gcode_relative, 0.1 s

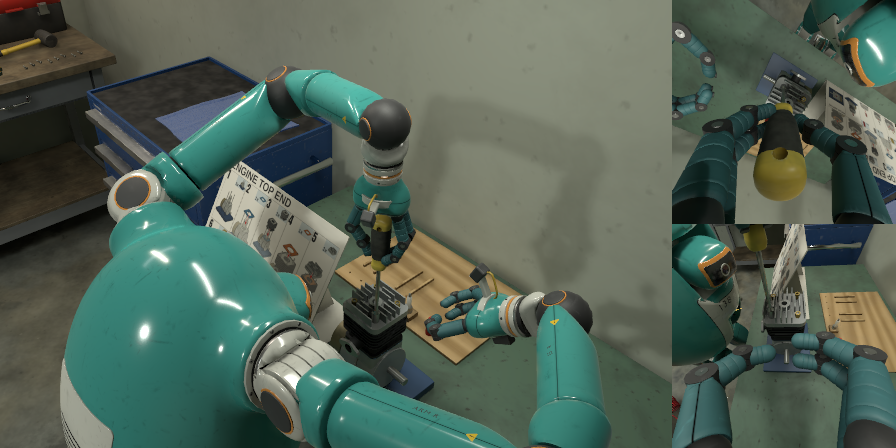R 320 -217 287, -7 83 -56, 100 7 -1, 16, tips 0 -17 129, 12 16 130, -12 16 131. L 284 -106 372, 1 1 -100, -45 89 0, 18, tips 0 17 145, 12 -17 146, -12 -18 146. Base. Camera -285 -659 1017, 52 61 -60, 76 -65 0

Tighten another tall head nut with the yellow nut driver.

T1 G91 G1 X0.0 Y0.0 Z0.0 A0.0 B0.0 C0.0 S15.7
T2 G91 G1 X0.0 Y0.0 Z0.0 A0.0 B-0.2 C-10.4 S3.4
